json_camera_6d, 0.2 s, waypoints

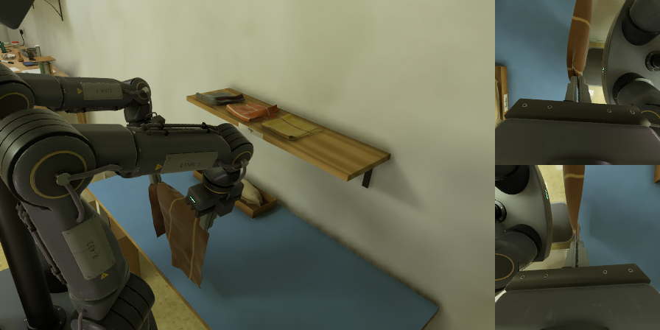R -91 127 804, -26 71 65, 75 -28 60, 2. L -242 34 955, 20 96 21, -75 28 -60, 3. Base. Camera 784, 6 -88 -48
{"right": {"position": [-0.091, 0.127, 0.804], "rotation": [-0.609, -0.645, 0.462, 0.750, -0.278, 0.601], "gripper": 0.002}, "left": {"position": [-0.242, 0.034, 0.955], "rotation": [0.630, 0.035, -0.776, -0.751, 0.285, -0.596], "gripper": 0.003}, "base": [0.000, 0.000, 0.000]}

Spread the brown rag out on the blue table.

{"right": {"position": [-0.089, 0.144, 0.816], "rotation": [-0.610, -0.643, 0.463, 0.750, -0.278, 0.601], "gripper": 0.000}, "left": {"position": [-0.241, 0.052, 0.966], "rotation": [0.631, 0.036, -0.775, -0.750, 0.283, -0.598], "gripper": 0.000}, "base": [0.000, 0.000, 0.000]}
